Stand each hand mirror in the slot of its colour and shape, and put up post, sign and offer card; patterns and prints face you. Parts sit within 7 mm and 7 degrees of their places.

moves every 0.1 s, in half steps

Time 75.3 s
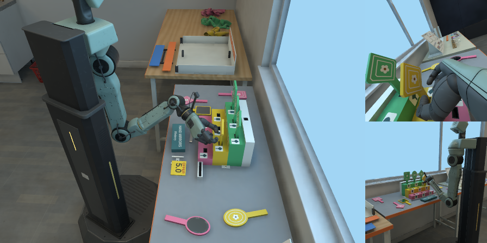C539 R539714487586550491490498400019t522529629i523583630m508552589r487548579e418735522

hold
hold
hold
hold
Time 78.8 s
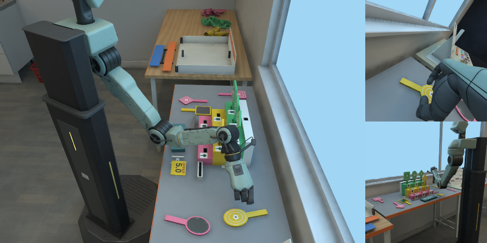C539 R561730414515599496513494401020t522529629i523584630m508552589r487548579e475706486

R527530450498492521500
R521546459499494518500
R512548474499496512500
R507536490
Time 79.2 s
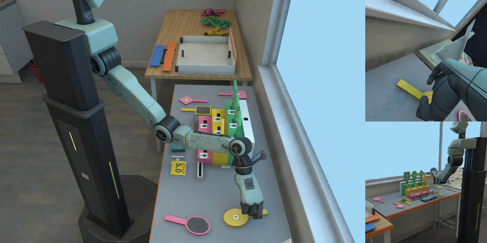C539 R565739405501600497519497402020t522529629i523584630m508552589r487548579e482696480

R503520501
hold
R501502502500500500500
hold
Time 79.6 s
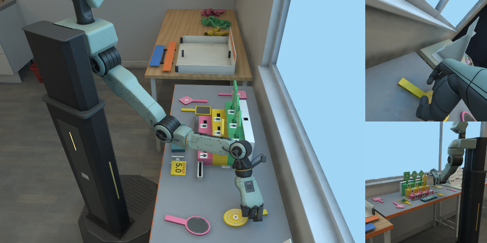C539 R565742405501600496519496402020t522529629i523584630m508552589r487548579e482696480

hold
R498510501
R496524502498498501500
R498532501
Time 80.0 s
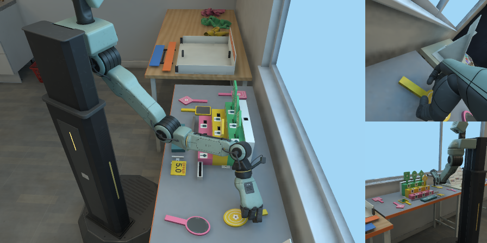C539 R565744405500600496520496402020t522529629i523584630m508552589r487548579e481697480

R501530502
R500522500
R498516501
R500508500
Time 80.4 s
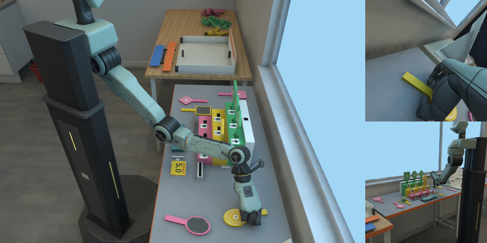C539 R565749405500600496520496402020t522529628i523584630m508552589r487548579e481697481

R500504500
hold
Rt500502500i500498500
Rt500505500i500495500
hold
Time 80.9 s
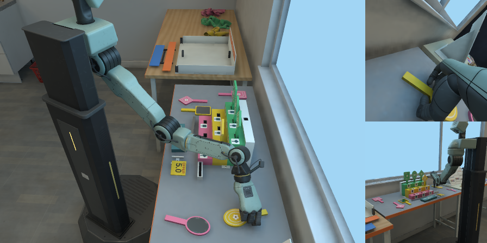C539 R565750405501600496520496402018t522530628i523582630m508552589r487548579e481697481

Ri500495500
Ri500495500
Ri500495500
Rt500502500i500495500
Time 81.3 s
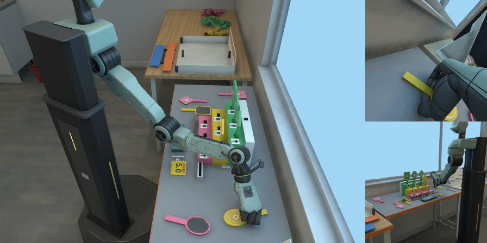C539 R565750405501600496520496402011t522534628i523576630m508552589r487548579e481697481

Rt500503500i500495500
Rt500504500i500495500
Rt501500500i500499500
Rt501504499i501496498m500500498r500500498
Rt501508497i502492496m500500496r500500496
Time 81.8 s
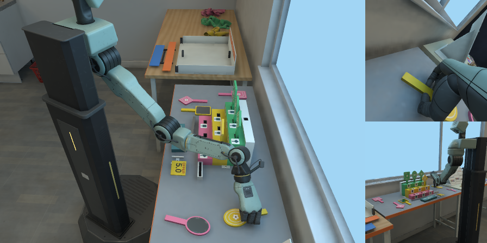C539 R565750405501600496520496402008t522536628i524573630m508552588r487548579e481697481

Rt501510496i502491495
R498496501t501510496i502489495m500500496r500500496
R500488500t501510496m500500496r500500497
R500478500m500500496r500500497
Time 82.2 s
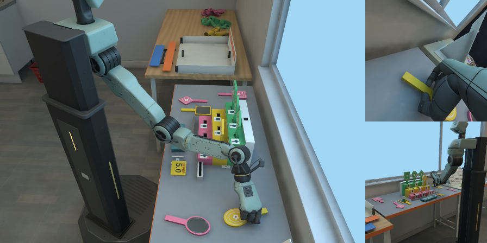C539 R565748405501600496520496402007t523537628i525573630m508552583r487548574e481697481

R500470500m500500496r500501497
R500466500
R500466500m500500496r500501497
R500480500
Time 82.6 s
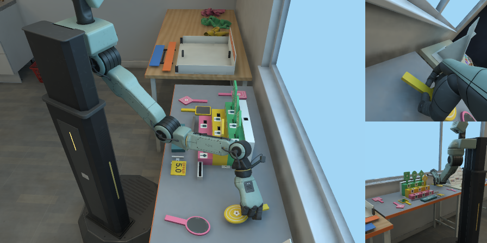C539 R565741405501600496520496402007t523537628i525573631m508552578r487549570e481697481

Rt501510496m500501497r500501497
hold
hold
R499484503500498500500m500501499r499502499
R500466504498496501500
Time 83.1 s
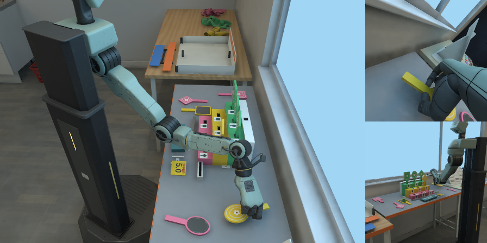C539 R565740405501600496521496402007t523537628i525573631m508554576r487551568e481697480

R496452511496486502500
R492444521492474502500
R488450526487468501500
R485462529488468503500
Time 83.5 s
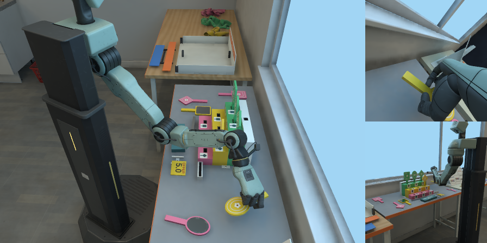C539 R564729409501599490537490408007t523537628i525573631m508554576r486552567e478702483

R481470531486468504500
R478472532486466502500
R474472534486468502500
R473472532485468500500
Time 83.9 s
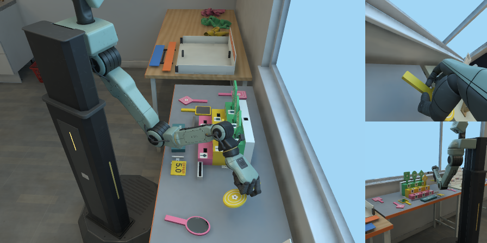C539 R559722415503598479559481421007t523537628i525573631m508554576r486552567e470711488

R471474533485468500500
R469474534483468501500
R468472537483468501500
R466470540484470499500
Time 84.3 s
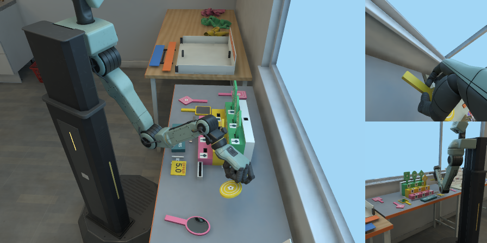C539 R553716423510594467576472442007t523537628i525573631m508554576r486552567e461718493

R466470540484470499500
R466472540484468499500
R467474542483468497500
R467476542483470497500
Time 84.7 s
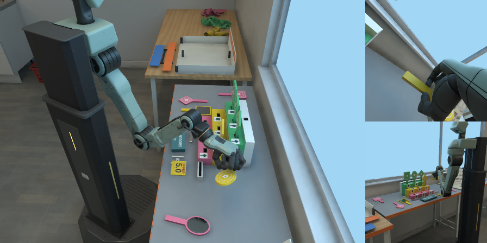C539 R545709432520588458587464466007t523537628i525573631m508554576r486552567e451724497

R467476544483470497500
R468476546483470497500
R469478547480470496500
R469480547480470496500
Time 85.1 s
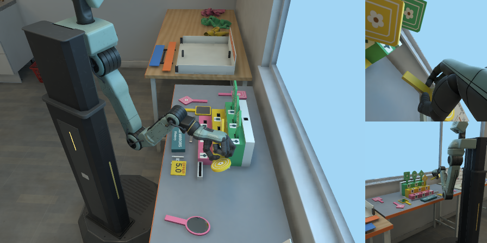C539 R539703442533581452591458493007t523537628i525573631m508554576r486552567e441729502

R472482548482470495500
R474484549481470493500
R475486551481470493500
R476488553481470493500
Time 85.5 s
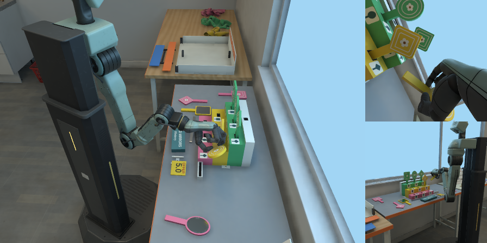C539 R533699453549571449587455520007t523537628i525573631m508554576r486552567e432732507

R476490553481472491500
R478490552481472491500
R483492554481472491500
R488494554481472491500
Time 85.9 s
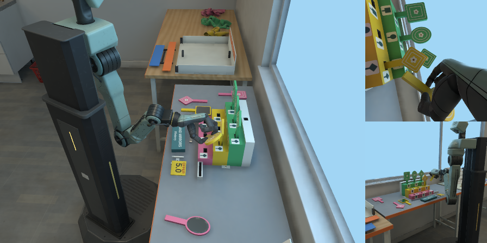C539 R529696465564559451577455545007t523537628i525573631m508554576r486552567e423734514

R489496553480472490500
R493498552478472490500
R497500550478474490500
R501502550480474490500
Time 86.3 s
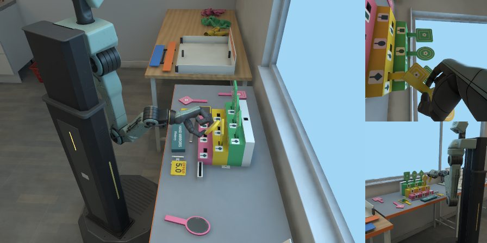C539 R528695477577546456562460567007t523537628i525573631m508554576r486552567e417735519

R506504550479474488500
R507504549477474489500
R510506550477474489500
R512508550477474489500
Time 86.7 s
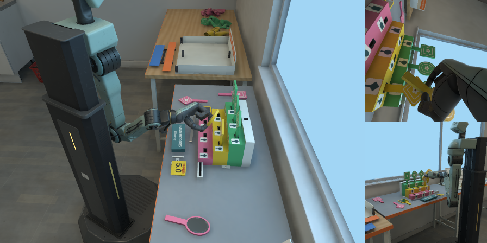C539 R530695489589531465544468584007t523537628i525573631m508554576r486552567e413735522

R514510549479474488500
R516510550479474488500
R518510549478474486500
R520512548477474484500
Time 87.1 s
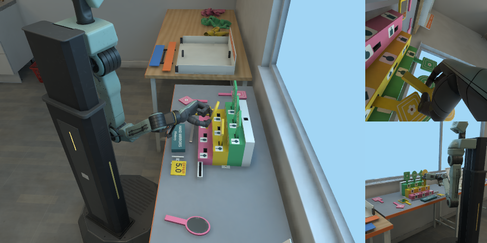C539 R534696501596517479524480595007t523537628i525573631m508554576r486552567e413735522

R524514548479476483500
R529516548481476482500
R535520543483478483500
R539524537486482484500
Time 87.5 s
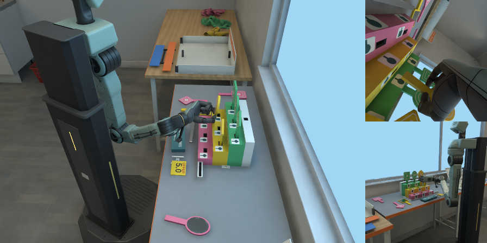C539 R540700512600502495505493600007t523537628i525573631m508554576r486552567e415735521

R533520524491490491500
R525514511497496497500
R512506501
R502502499
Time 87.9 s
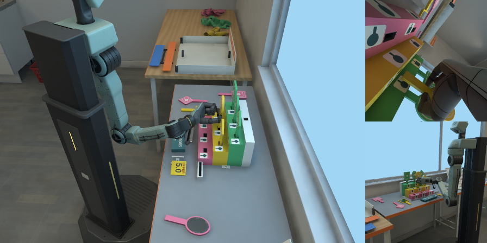C539 R546703515600497500500497600007t523537628i525573631m508554576r486552567e419735519

hold
hold
R501502502498502496500
R502504504497504493500
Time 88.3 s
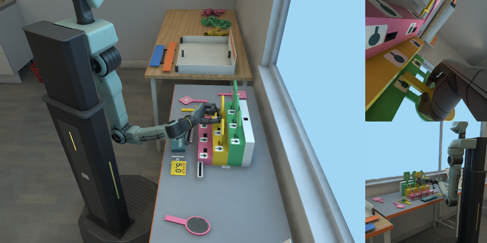C539 R546703515600495499501498600007t523537628i525573631m508554576r486552567e418735519

R500510504
R499514503499502498500
R500518500
R500520500
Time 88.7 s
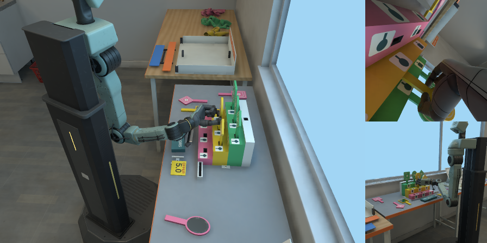C539 R546706516600494498502499600007t523537628i525573631m508554576r486552567e416735521

R500512500
hold
hold
R501506497501500506500
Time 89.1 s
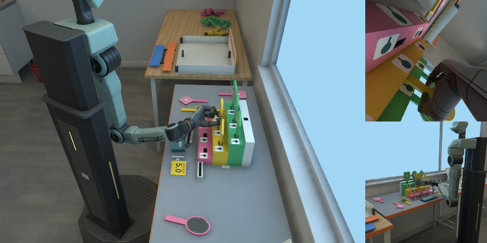C539 R546708516600494498502499600007t523537628i525573631m508554576r486552567e415735521

R501514497501498513500
R502516499503498516500
R500516500502500519500
R500512500500500520500
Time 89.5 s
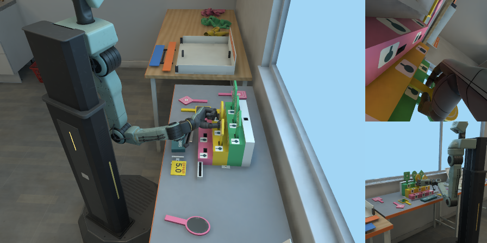C539 R547712516600507499502497600007t523537628i525573631m508554576r486552567e417735520

R500510500500500520500
R500510500501500517500
R500510500501500517500t501508497i501492497
R500508500501500517500t500503499i500497499
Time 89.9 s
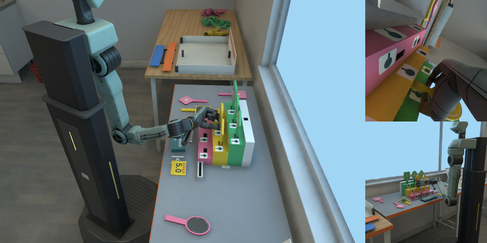C539 R547715516598520499502497600007t523537628i524573631m508554576r486552567e420735519

R500506500500500515500t500499500i500501500
R500504500501500511500
R498500501t500500499i500499500
R492496502t500500499i500499500
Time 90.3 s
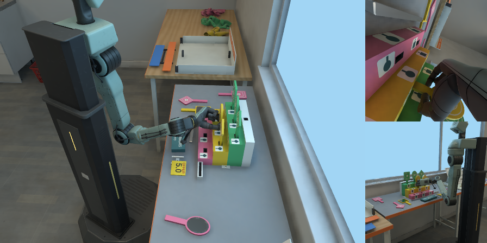C539 R546716516596526499502497600009t523536628i524574631m508554576r486552567e422735518

R483494501t500498500i500501499
R476494500t500494500i500506499m500500501r500499501
R476494500t500491502i499510499m500499506r500498505
R485494500t500495500i499508500m500498509r501497508
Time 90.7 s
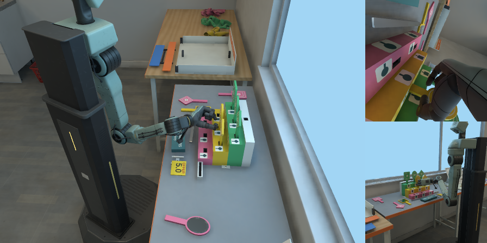C539 R542714516596526499502497600019t523529629i524581630m508553579r486550570e419735519

Rt500499500i499504500m500498509r501497508
Rm500500507r500499506
Rm500500505r500500504
Rr500500503
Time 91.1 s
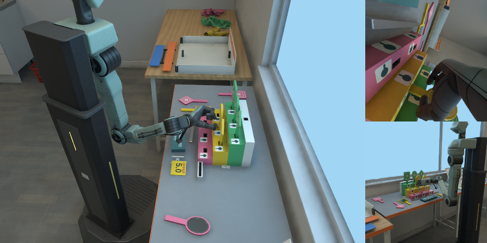C539 R541714516596526499502497600020t522529629i523583630m508552588r486549578e419735519

hold
hold
hold
Rm500500501
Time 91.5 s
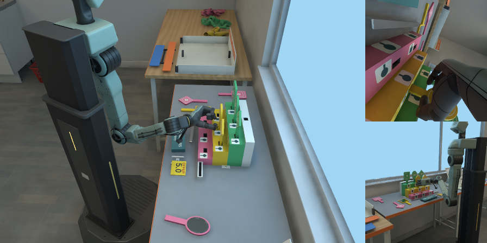C539 R541714516596526499502497600019t523529629i523583630m508552589r487548579e419735519

hold
hold
hold
hold
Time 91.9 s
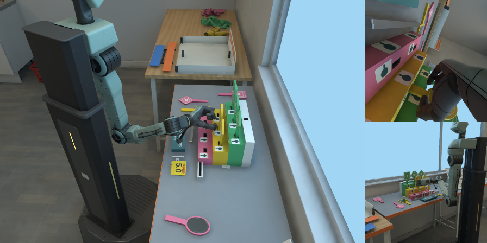C539 R541714516596526499502497600019t523529629i523583630m508552590r487548579e419735519

hold
hold
hold
hold
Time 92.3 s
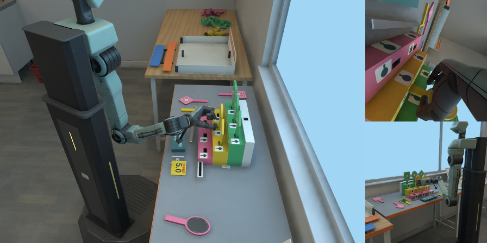C539 R541714516596526499502497600019t523529629i523583630m508552590r487548579e419735519

hold
hold
hold
hold
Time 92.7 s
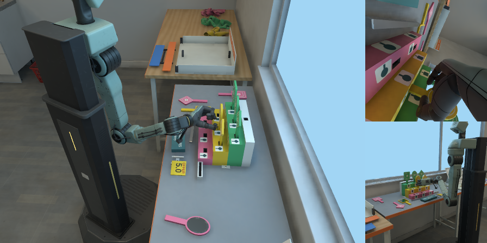C539 R541714516596526499502497600019t523529629i523583630m508552590r487548579e419735519

hold
hold
hold
hold
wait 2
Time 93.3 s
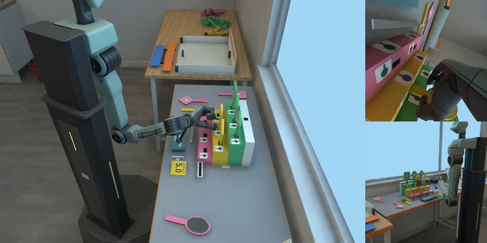C539 R541714516596526499502497600019t523529629i523583630m508552590r487548579e419735519

hold
R487496500t500499500i500501500
R472492497
R461490487501500506500
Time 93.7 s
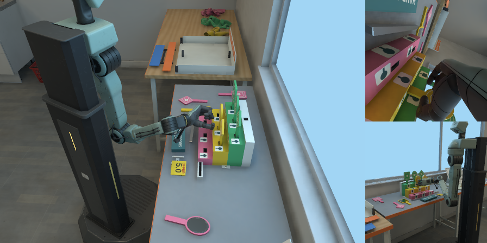C539 R537713515596527499502496600020t522528629i523584630m508552590r487548579e417735520

R458488475500502515500
R476492463500502524500
R499496454501502530500
R509496454501504530500
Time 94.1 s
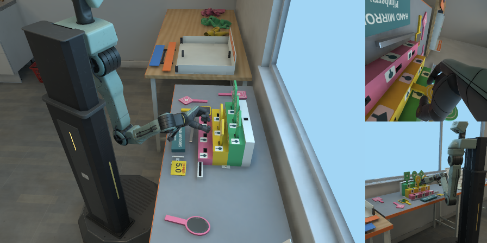C539 R533712507590544498504497600021t522528629i523584630m508552590r487548579e422734516

R509498458501504526500
R507498472501502517500
R504498485501502511500
hold
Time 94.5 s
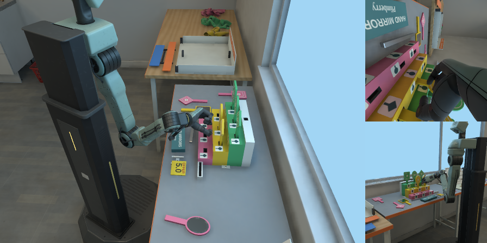C539 R534712501584554496507496600021t522528629i523584630m508552590r487548579e431733509

hold
R500500500
hold
R500498500
R500492500e502492499
R500480500e502478499
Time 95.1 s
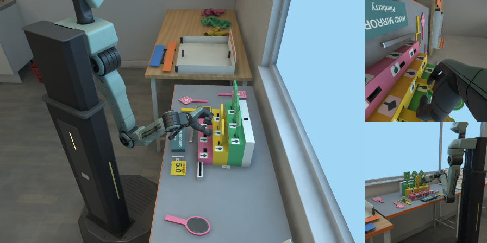C539 R534712501584554496507496600021t522528629i523584630m508552590r487548579e432732509

R500466500e502466499
R498454501e505460497
R498450501e506458495
R500456500e504460498
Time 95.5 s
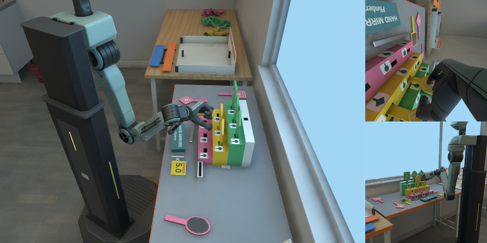C539 R534702501584555496507496600021t522528629i523584630m508552590r487548579e433724509

R502462499e502460499
R500464500e500460500
R500462500e498460501
R500460500e500460500
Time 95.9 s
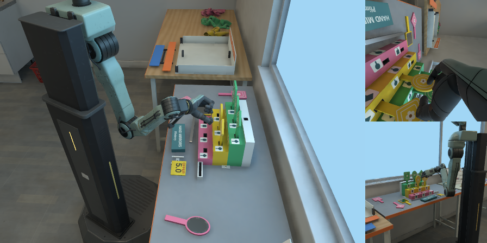C539 R534694501584554496507497600021t522528629i523584630m508552590r487548579e433715509

R500462500e500460500
R500462500e500460500
R500462500e500460500
R500468500e496462502
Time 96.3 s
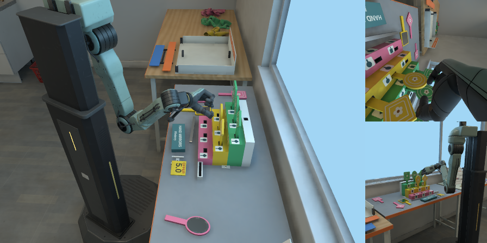C539 R534685501584554496507497600021t522528629i523584630m508552590r487548579e433706509

R498482501e494472505
Re495488503
R500500500
hold
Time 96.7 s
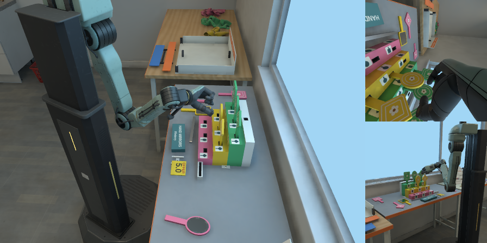C539 R534683501584554496507497600021t522528629i523584630m508552590r487548579e432703509

hold
hold
B500500503
B500500513
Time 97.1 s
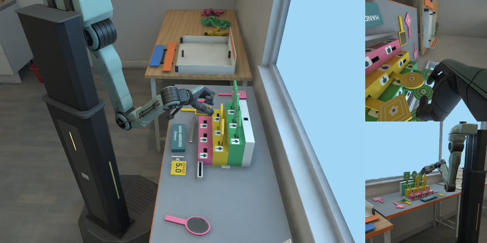C539 R534683502584554497506496600021t522528629i523584630m508552590r487548579e432703509

B500500523
R499500503 B500500525
B500500516
R500498500 B497500505
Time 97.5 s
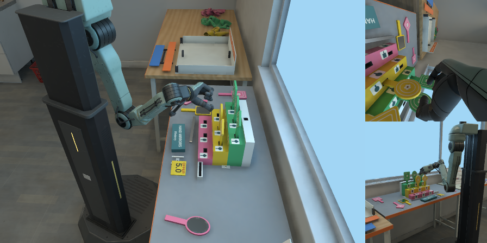C539 R534683510584554502500497600021t522528629i523584630m508552590r487548579e431703511

B488500500
B477500499
B468500499
B459500500
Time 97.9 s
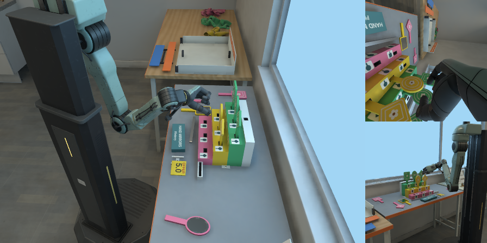C539 R529683500584554501500497600021t522528629i523584630m508552590r487548579e427703503

B452500500
R499500498 B447500501
B444500501
B443500501
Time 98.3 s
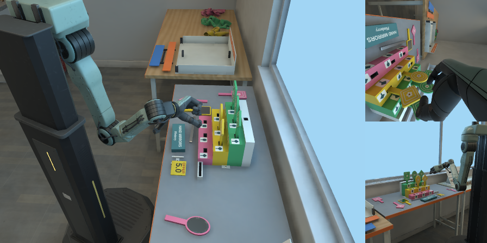C539 R518683479584554502500497600021t522528629i523584630m508552590r487548579e417703483

B443500500
B446500500
B451500501
B458500501
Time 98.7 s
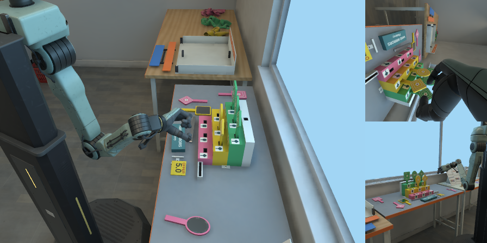C539 R507682458584554502500496600021t522528629i523584630m508552590r487548579e406703462

B467500500
B476500500
B486500500
B495500497
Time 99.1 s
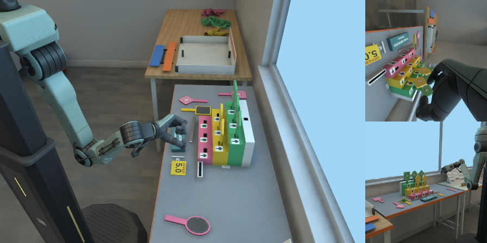C539 R503682450584554502500496600021t522528629i523584630m508552590r487548579e400703452

B500500487
B501500474
B501500466
R498500496 B500500469
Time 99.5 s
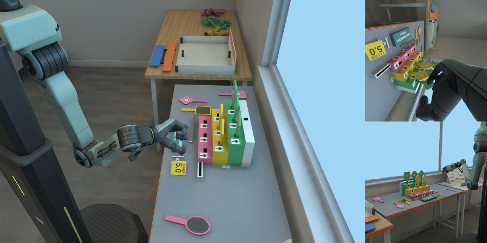C539 R503683440584554495508497600021t522528629i523584630m508552590r487548579e401703450

B500500482
hold
hold
hold
